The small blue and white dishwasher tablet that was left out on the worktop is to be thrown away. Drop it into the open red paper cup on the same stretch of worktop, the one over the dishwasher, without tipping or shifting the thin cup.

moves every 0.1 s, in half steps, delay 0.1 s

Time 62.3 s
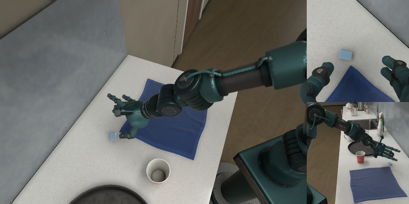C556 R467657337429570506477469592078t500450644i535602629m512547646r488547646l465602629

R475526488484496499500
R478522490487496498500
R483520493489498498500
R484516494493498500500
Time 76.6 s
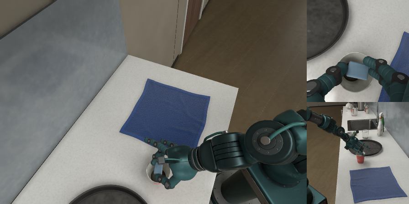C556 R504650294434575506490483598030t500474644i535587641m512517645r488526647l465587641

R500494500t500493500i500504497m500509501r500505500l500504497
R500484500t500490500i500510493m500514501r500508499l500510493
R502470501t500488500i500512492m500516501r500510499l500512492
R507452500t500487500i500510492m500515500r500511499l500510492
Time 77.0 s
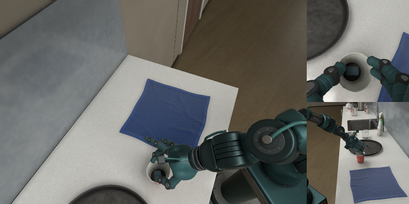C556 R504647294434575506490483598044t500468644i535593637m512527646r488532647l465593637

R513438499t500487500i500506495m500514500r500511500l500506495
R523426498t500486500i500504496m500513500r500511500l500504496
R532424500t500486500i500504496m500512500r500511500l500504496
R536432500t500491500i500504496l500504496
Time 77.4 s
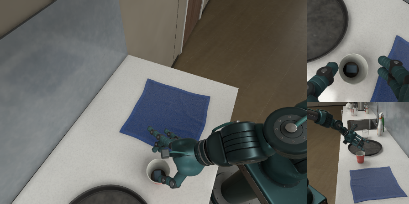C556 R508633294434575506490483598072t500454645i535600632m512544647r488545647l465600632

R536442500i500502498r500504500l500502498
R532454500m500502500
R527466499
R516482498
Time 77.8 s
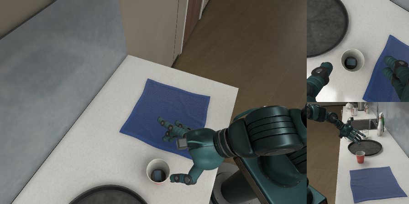C556 R515622294434575506490483598084t500448645i535598633m512550646r488550647l465598633

R506494499i500502498l500502498
hold
Ri500505496l500505496
hold
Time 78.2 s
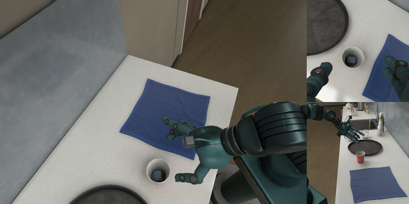C556 R517620294434575506490483598084t500448645i535597634m512550647r488550647l465597634

Ri500506494l500506494
Ri500503497l500503497
Ri500503497l500503497
hold
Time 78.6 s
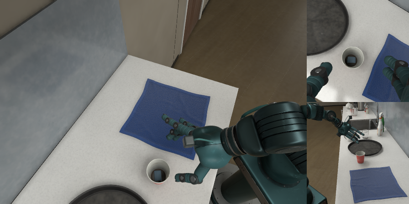C556 R516620294434575506490483598084t500448645i535600632m512550647r488550647l465600632

hold
hold
hold
hold
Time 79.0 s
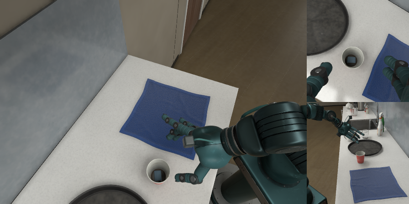C556 R516620294434575506490483598084t500448645i535600631m512550647r488550647l465600631

done
